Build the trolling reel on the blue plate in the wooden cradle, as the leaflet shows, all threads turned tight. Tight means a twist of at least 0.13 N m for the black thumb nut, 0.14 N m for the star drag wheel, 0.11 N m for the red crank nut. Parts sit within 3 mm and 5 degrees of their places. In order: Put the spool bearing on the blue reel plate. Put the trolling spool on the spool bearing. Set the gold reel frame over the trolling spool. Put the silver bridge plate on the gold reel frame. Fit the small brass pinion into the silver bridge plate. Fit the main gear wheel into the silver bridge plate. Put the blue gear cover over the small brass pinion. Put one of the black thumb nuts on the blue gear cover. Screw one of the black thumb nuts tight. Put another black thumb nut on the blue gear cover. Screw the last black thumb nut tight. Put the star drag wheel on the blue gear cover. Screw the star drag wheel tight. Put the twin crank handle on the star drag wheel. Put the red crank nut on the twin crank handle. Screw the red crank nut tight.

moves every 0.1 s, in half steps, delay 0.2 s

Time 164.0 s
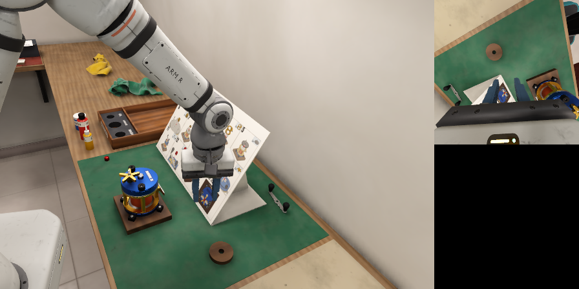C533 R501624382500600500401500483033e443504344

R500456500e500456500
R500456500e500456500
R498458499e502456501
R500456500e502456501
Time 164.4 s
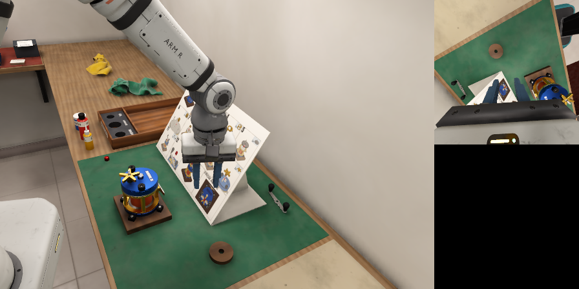C533 R502614382500600500401500483033e442495344

R500456500e502456501
R500456500e500456500
R498458499e502456501
R500462500e504458502
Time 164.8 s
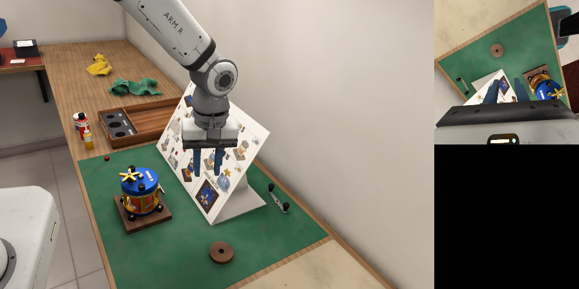C533 R502605382500600500401500483033e442486344

R500472500e507464504
R500486500
hold
hold
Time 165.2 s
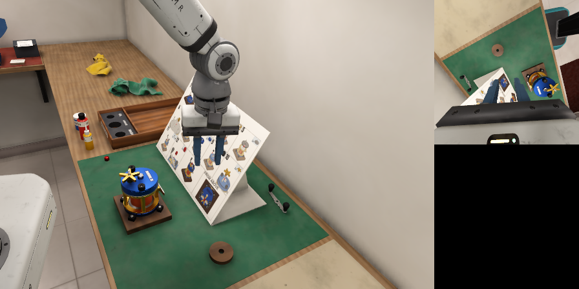C533 R501598382500600500401500483033e443477345

hold
hold
hold
B502500500
B509500500
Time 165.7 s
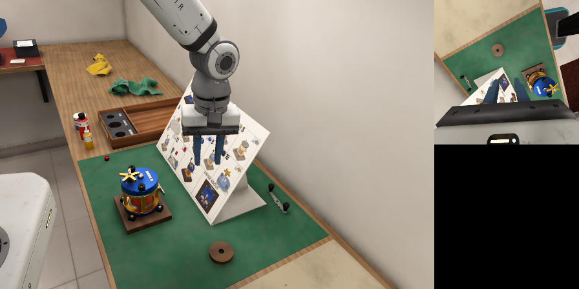C533 R501598382500600500401500483033e443477345

B520500500
B530500500
B537500500
B542500500
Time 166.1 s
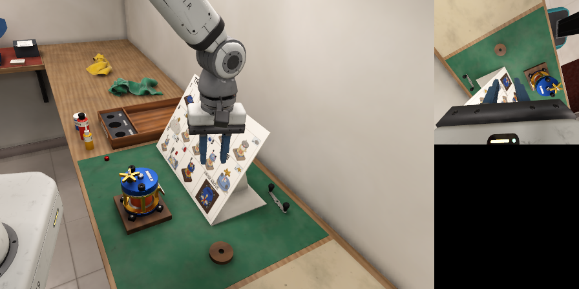C533 R506598383500600500401500483033e447477345

B543500499
B541500499
B535500499
B526500499
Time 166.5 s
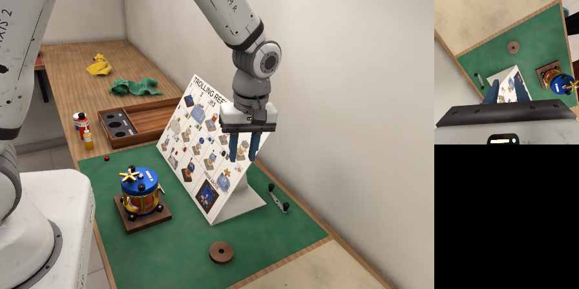C533 R525598388500600500401500483033e466477350

B515500499
hold
hold
hold
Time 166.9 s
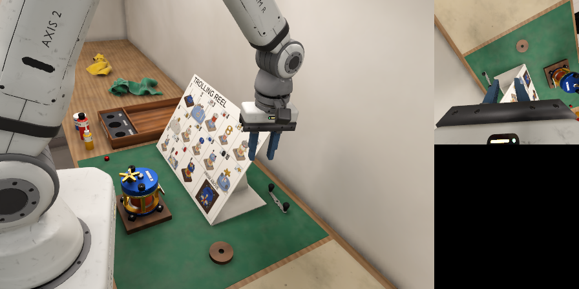C533 R532598389500600500401500483033e473477352

hold
hold
hold
R515506515 B500500500
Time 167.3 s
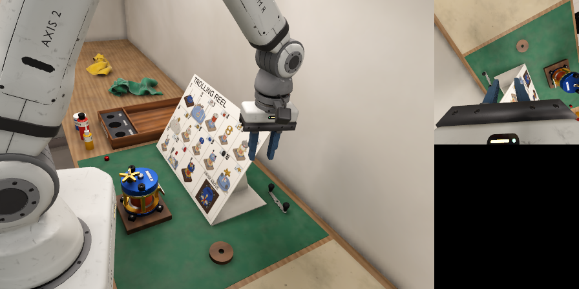C533 R532598389500600500401500483033e473477352

R534516530500496500500
R561534547500484500500
R580550553500474500500
R589566551500472500500
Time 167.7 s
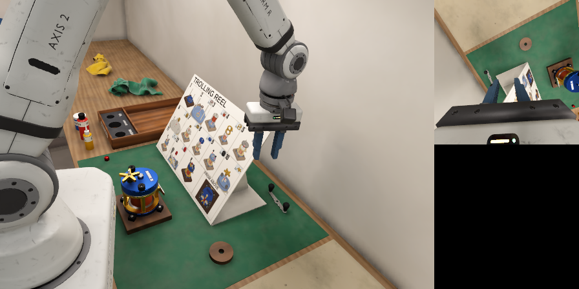C533 R536600393500600500402500481033e476479354

R589578546500476500500
R575588546501484498500
R557594545
R531600551
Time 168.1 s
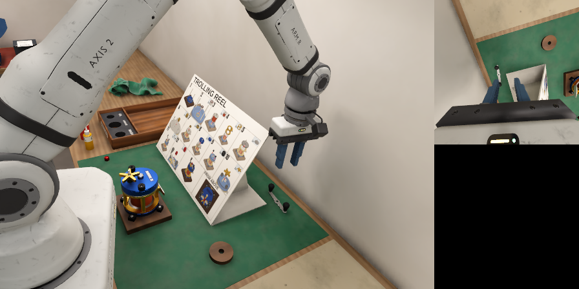C533 R553614403499600500407499464033e492492364

R511602556
R492594553
R484580542
R487558525
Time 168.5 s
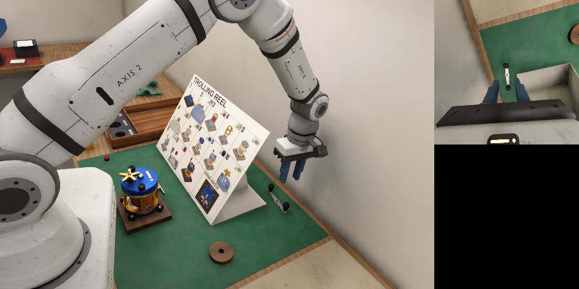C533 R559634414500600500407500463033e503509374

R492538511
R498518504
hold
hold
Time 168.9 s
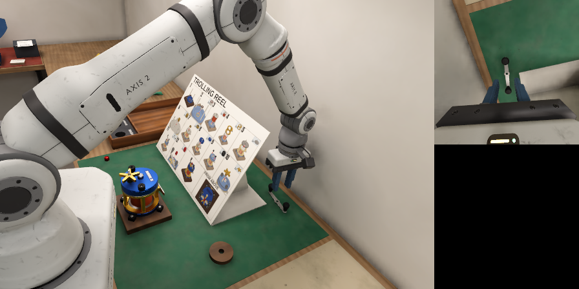C533 R557645418500600500407500463033e505518380

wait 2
R500516500
R500534500
R498554499
R500558500
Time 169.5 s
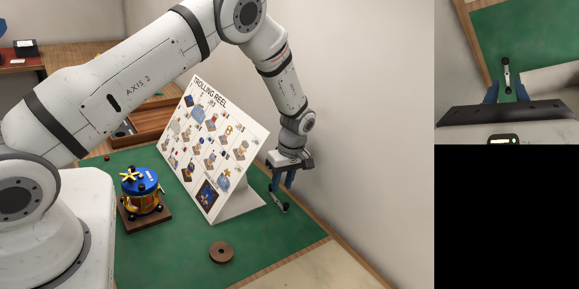C533 R557647418500600500407500463033e506521381

R498550499
R500532500500500500491
R500514500
R498506499
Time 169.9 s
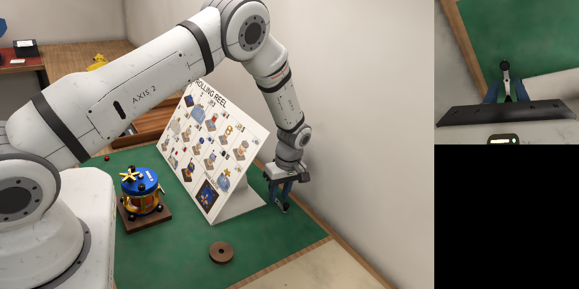C533 R557657418500600500407500463033e508527383

hold
R500500500500500500476
hold
hold
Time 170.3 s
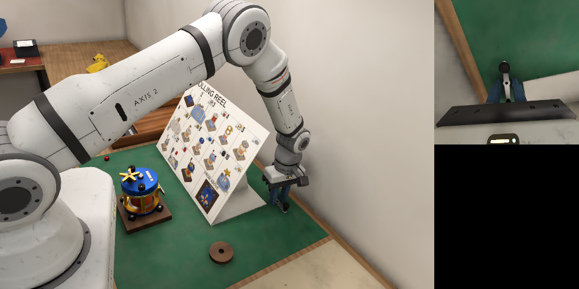C533 R557659418500600500407500463024e509529383

hold
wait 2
R500478500
R500450500
R499414502
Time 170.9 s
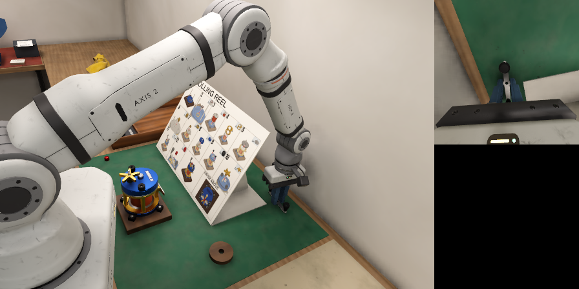C533 R557659418500600500407500463015e509528383

R497394501500498500500
R495378504500496500500
R494374506499496502500
R493372508499496502500
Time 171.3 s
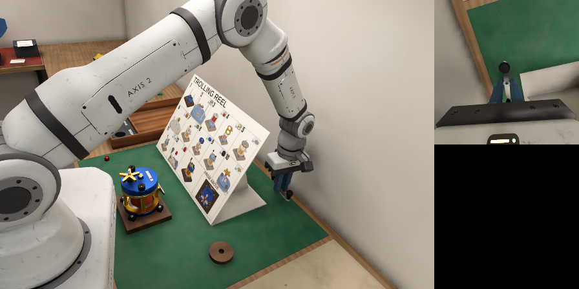C533 R557642418500600500408501462015e503514379

R493372512500494500500
R490372515500492500500
R485374519500492500500
R475380525499492502500
